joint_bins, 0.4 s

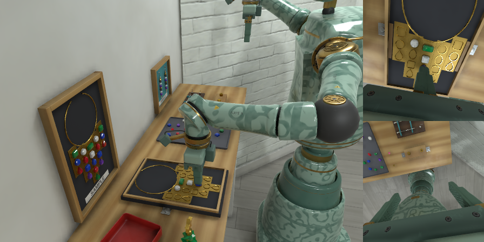R joints 126 31 -79 117 -101 126 -134, 333 -101 300, 0 0 -100, 0 -100 0, 110. L joints 76 82 -76 97 117 -101 45, 420 501 37, -1 1 -100, -3 -100 -1, 0. Torso joints 322. Base. Camera 300 1080 558, 23 -84 -49, -97 -25 -4

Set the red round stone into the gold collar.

128 129 128 129 128 128 128 255 139 114 133 142 139 103 162 51 129 128 128 128
